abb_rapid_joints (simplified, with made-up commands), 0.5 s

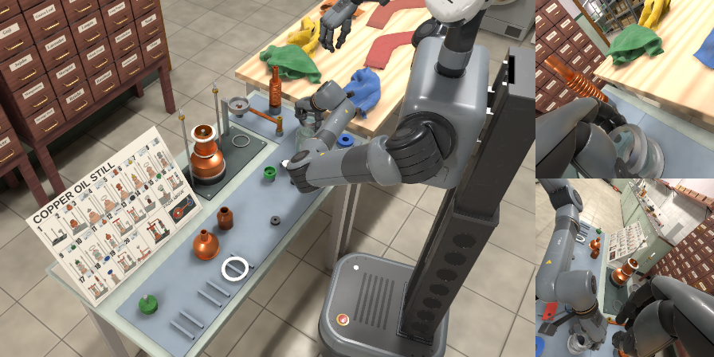R joints 51 145 -44 144 156 -42 -43, 365 -297 1119, 0 0 -100, 67 74 0, 9, tips 17 34 123, 25 60 124, 6 59 125, -13 40 67. L joints 55 3 -87 88 18 -67 70, 413 -251 837, 0 0 -100, -80 60 0, 60, tips 17 -5 124, 27 -84 125, 6 -78 125, -13 -40 66. Torso joints 685. Base. Camera 141 992 1956, 22 -63 -74, -95 -32 0
T_ROB_R: MoveAbsJ [51.0,144.9,-44.2,143.6,155.9,-42.4,-43.3], v10, fine, tool0;
T_ROB_R: g_MoveTo 9.3;
T_ROB_R: Set_thumb [17.2,33.8,123.3];
T_ROB_R: Set_index [24.6,59.6,124.4];
T_ROB_R: Set_middle [5.6,59.5,124.7];
T_ROB_R: Set_ring [-13.1,40.0,66.7];
T_ROB_L: MoveAbsJ [55.1,3.3,-86.6,87.9,18.2,-66.9,70.4], v10, fine, tool0;
T_ROB_L: g_MoveTo 59.7;
T_ROB_L: Set_thumb [16.6,-4.7,123.9];
T_ROB_L: Set_index [26.9,-83.6,124.8];
T_ROB_L: Set_middle [5.6,-78.2,124.8];
T_ROB_L: Set_ring [-13.1,-40.1,66.5];
Set_torso [685.2];
Set_base [0.0,0.0,0.0];

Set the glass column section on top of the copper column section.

T_ROB_R: g_MoveTo 9.1;
T_ROB_R: Set_thumb [17.2,33.1,123.3];
T_ROB_R: Set_index [24.6,60.4,124.9];
T_ROB_R: Set_middle [5.6,59.4,124.8];
T_ROB_R: Set_ring [-13.3,39.9,66.1];
T_ROB_L: g_MoveTo 42.6;
T_ROB_L: Set_thumb [17.7,-20.0,123.9];
T_ROB_L: Set_index [25.9,-76.6,124.8];
T_ROB_L: Set_middle [5.6,-69.8,123.1];
T_ROB_L: Set_ring [-13.1,-40.1,63.5];
